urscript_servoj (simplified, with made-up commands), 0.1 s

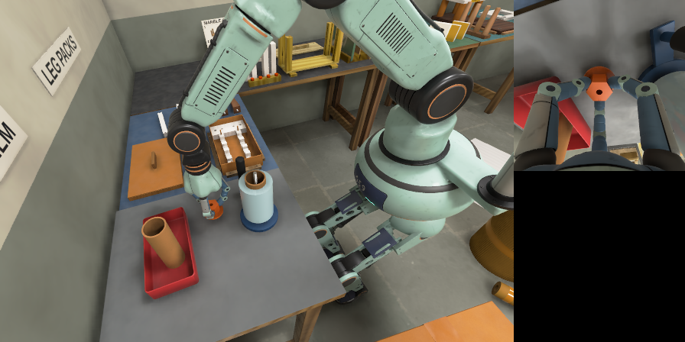R joints 5 32 96 1 40 -142, 498 -47 44, 0 0 -100, -72 69 0, 28, tips 0 -23 146, 20 11 145, -18 11 146. Torso joints 145. Base. Camera 466 388 578, -17 -69 -71, -95 30 -7
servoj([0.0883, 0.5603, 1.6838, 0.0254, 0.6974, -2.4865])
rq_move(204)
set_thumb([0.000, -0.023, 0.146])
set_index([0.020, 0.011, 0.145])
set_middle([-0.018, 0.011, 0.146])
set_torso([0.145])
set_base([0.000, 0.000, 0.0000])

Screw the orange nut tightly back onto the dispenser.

servoj([0.0894, 0.5112, 1.6854, 0.0243, 0.7443, -2.4859])
rq_move(230)
set_thumb([0.000, -0.005, 0.137])
set_index([-0.002, -0.001, 0.133])
set_middle([0.004, -0.002, 0.133])
